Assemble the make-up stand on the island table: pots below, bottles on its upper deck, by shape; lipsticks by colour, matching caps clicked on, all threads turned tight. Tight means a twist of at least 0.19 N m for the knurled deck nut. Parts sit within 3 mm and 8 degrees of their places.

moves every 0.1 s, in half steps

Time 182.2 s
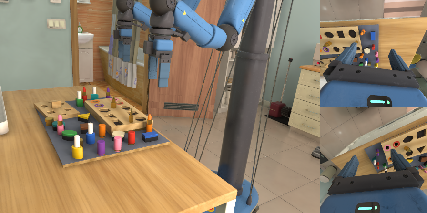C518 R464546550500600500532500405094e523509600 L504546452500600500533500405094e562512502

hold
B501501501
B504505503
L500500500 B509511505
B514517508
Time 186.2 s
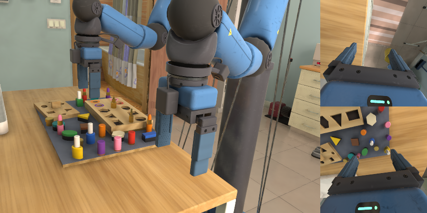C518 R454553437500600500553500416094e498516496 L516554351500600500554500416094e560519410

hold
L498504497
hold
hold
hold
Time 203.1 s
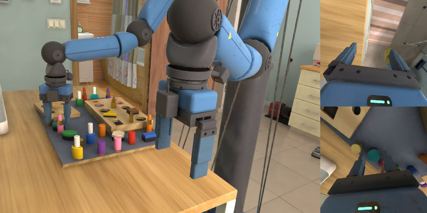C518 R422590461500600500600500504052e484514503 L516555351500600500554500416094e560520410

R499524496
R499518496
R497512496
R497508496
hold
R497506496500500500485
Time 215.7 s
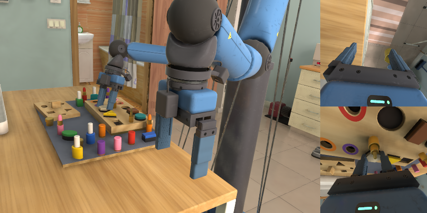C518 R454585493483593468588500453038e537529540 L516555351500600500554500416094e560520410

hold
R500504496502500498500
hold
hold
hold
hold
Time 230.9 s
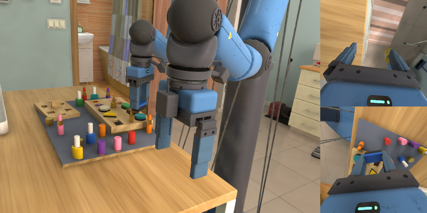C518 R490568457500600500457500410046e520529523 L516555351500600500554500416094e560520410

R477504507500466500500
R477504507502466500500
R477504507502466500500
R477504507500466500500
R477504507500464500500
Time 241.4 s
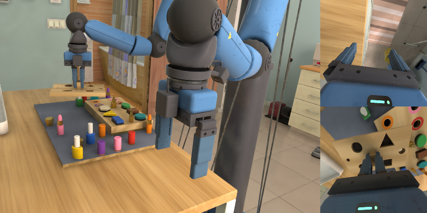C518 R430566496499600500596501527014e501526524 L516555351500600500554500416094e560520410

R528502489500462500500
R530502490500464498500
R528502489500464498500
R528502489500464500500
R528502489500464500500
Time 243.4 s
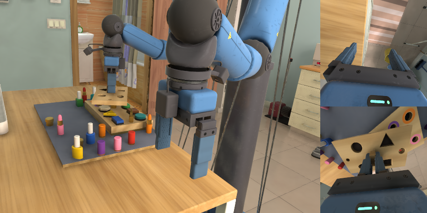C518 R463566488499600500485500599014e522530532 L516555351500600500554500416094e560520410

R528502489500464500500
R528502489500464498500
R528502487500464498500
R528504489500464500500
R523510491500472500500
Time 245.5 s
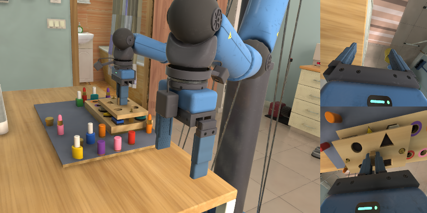C518 R472576485500600500447500585014e527530537 L516555351500600500554500416094e560520410

hold
hold
hold
hold
R500486498
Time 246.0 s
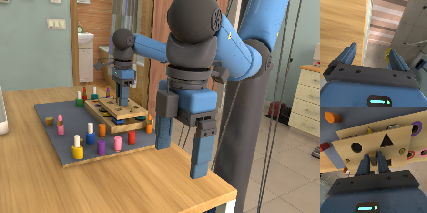C518 R472577485500600500447500585025e527530537 L516555351500600500554500416094e560520410

R497468496
R483460492500506500500
R469462488502514498515
R450478482502524498500
R436496478500532500500
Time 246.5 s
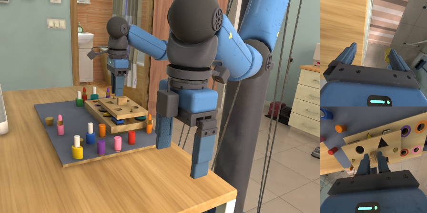C518 R466567484501600501456500590025e522530531 L516555351500600500554500416094e560520410

R430504477500534500500
R428504477500534500500
R428502477500534500500
R428502477500534500500
R428502477500534502500
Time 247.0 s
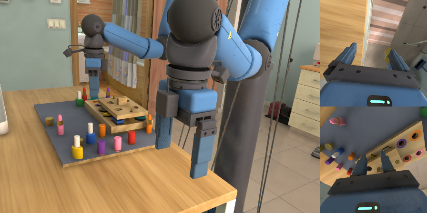C518 R447567478501600500488500599040e507527521 L516555351500600500554500416094e560520410

R428504477502534502500
R429508475502534500500
R428516477500534500500
R428538477500534502500
R428556477500534502500
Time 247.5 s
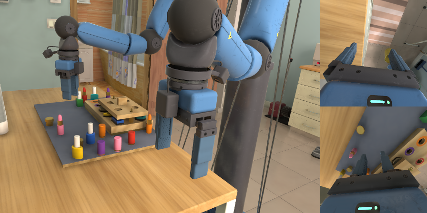C518 R427571473501600500521499598040e492521512 L516555351500600500554500416094e560520410

R430566477500534500500
R434568478500532500500
R446556481500526502500
R462538485500518502500
R481520490
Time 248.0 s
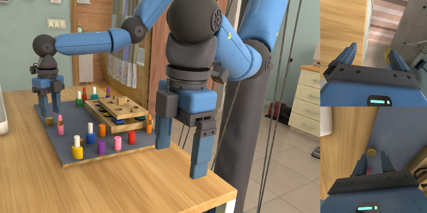C518 R412586468501600500546499589040e478511505 L516555351500600500554500416094e560520410

R493508493500502502500
R499506496
hold
hold
hold
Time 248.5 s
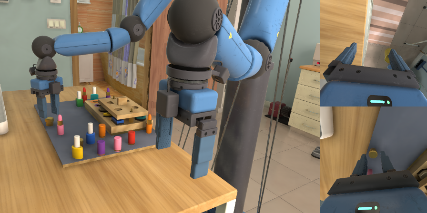C518 R411586468500600500547500588040e477511505 L516555351500600500554500416094e560520410

R495506495
R495508495
hold
hold
hold
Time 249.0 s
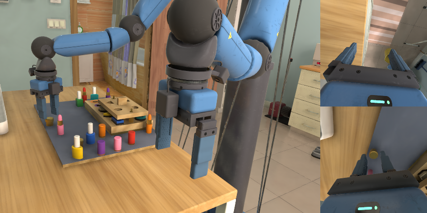C518 R411587468500600500547500588040e477510505 L516555351500600500554500416094e560520410

R499514494
R499524494
R497526496
R497522496
R497516496
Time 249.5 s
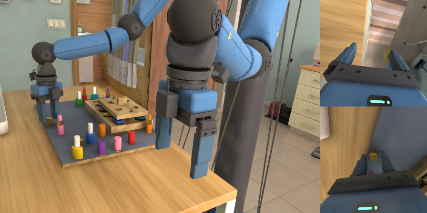C518 R411591468500600500547500588040e476509504 L516555351500600500554500416094e560520410

R497512496
hold
hold
R497506496500500500482
hold
hold
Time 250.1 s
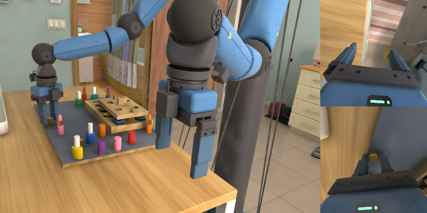C518 R411592468500600500547500588028e475509503 L516555351500600500554500416094e560520410

hold
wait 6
R499504496
hold
hold
R496504498
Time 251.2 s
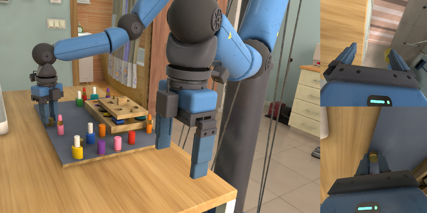C518 R411592468500600500547500588027e476509504 L516555351500600500554500416094e560520410

hold
R498500498
R506484501500496500500
R515466510500492502500
R534448522500484500500
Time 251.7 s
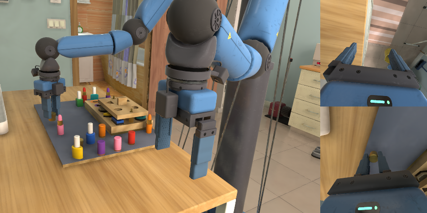C518 R414586470499600500543501590027e480513506 L516555351500600500554500416094e560520410

R552438535502478500500
R564436540502472500500
R569436543500470498500
R575450548500468498500
R580468552502464498500
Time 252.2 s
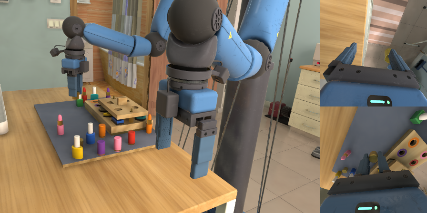C518 R433569483499600499516501599027e499525518 L516555351500600500554500416094e560520410

R584486555502462498500
R586498555502462498500
R586504557500462498500
R584504557500462498500
R571508545502468498500
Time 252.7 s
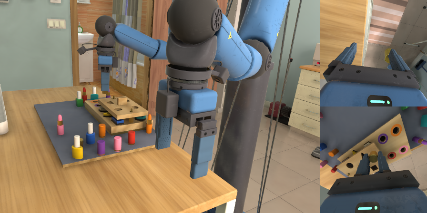C518 R454568498499600499483501599027e521530532 L516555351500600500554500416094e560520410

R551516530502478500500
R527514513500488500500
R508508501
hold
hold
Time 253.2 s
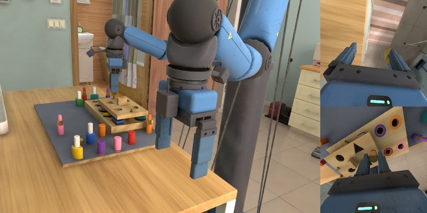C518 R461570502499600499473500596027e529530537 L516555351500600500554500416094e560520410

R499508496502500498500
R499514496
R499516496
R499514496
R498512498
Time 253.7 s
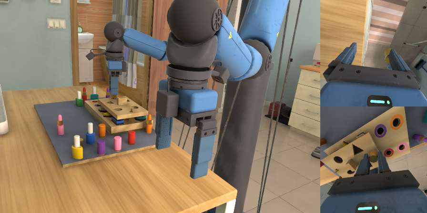C518 R461573502500600500473500596027e529530537 L516555351500600500554500416094e560520410

R498510498500508500500
R499508496500546500500
R499506496502586500500
R499506496502604500500
R499506496502610500500
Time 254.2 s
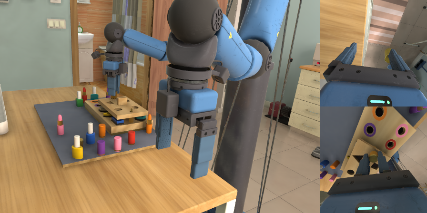C518 R462573502500600500536500593027e529530537 L516555351500600500554500416094e560520410

R499506496502610500500
R499506496502610500500
R499506496502610500500
R499506496502610500500
R499506496500610498500
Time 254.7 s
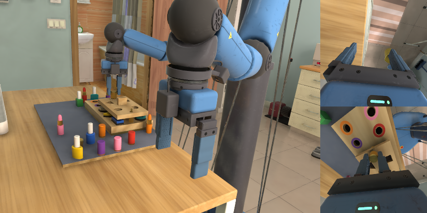C518 R462573502500600500599500517027e529530537 L516555351500600500554500416094e560520410

R499506496500610498500
R499506496502612500500
R499506496502612500500
R499506496500610498500
R499506496500610500500
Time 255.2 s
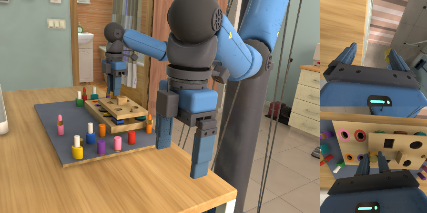C518 R462573502500600500564500423027e529530537 L516555351500600500554500416094e560520410

R499506496500610500500
R499506496500610498500
R499506496500610498500
R499506496500610500500
R499506496502610500500
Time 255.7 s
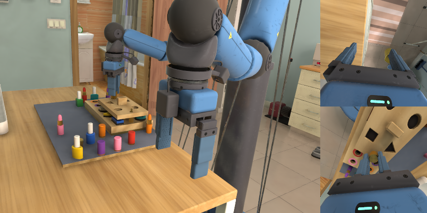C518 R462573502500600499466500406027e529530537 L516555351500600500554500416094e560520410

R497506496500610500500
R499506496500610500500
R497506496500610500500
R497506496500610500500
R499506496500610500500
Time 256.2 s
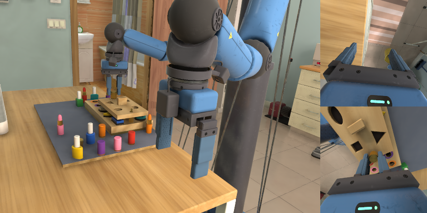C518 R462573502500600499402500481027e530530537 L516555351500600500554500416094e560520410

R499506496500610500500
R499506496500610498500
R497506496500610498500
R497506496500604500510
R497506496502564500507
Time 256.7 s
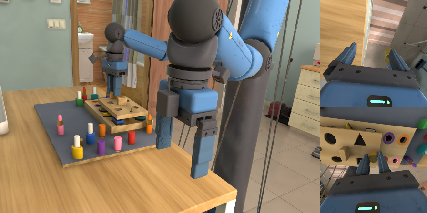C518 R462573502499600499429500570027e530530538 L516555351500600500554500416094e560520410

R497506496500522498500
hold
hold
hold
hold
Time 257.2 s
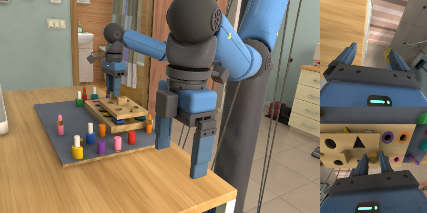C518 R461574502500600499432501573034e529530537 L516555351500600500554500416094e560520410

hold
hold
R500504496
R502502496
hold
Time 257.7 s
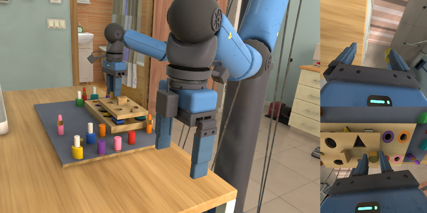C518 R462574502500600499432501573034e530530537 L516555351500600500554500416094e560520410

hold
hold
R499502496502454500500
R499504496502408500500
R499504496500392500500
R499502496500392500500
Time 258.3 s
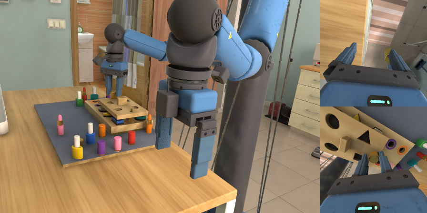C518 R462574502500600500404500527034e530530537 L516555351500600500554500416094e560520410

R498502498500390500500
R500502498500390500500
R500504496500392500500
R499504496500390498500
R499502496500390498500
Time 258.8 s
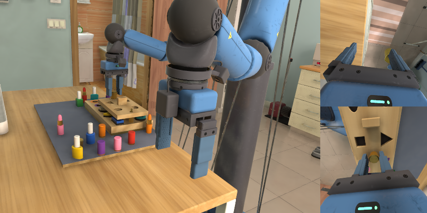C518 R462574502500600500429500430034e530530537 L516555351500600500554500416094e560520410

R499502496500392500500
R499504496500390500500
R499504496500390500500
R499502496500392500500
R500502498500390500500
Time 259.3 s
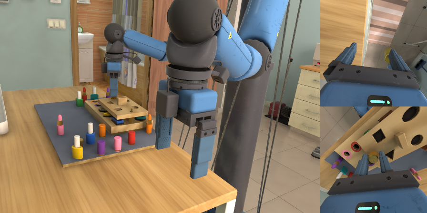C518 R462574502500600500524500403034e529530537 L516555351500600500554500416094e560520410

R500502498500390500500
R499502496502392500500
R499502496502392500500
R499504496500390500500
R499504496500390500500
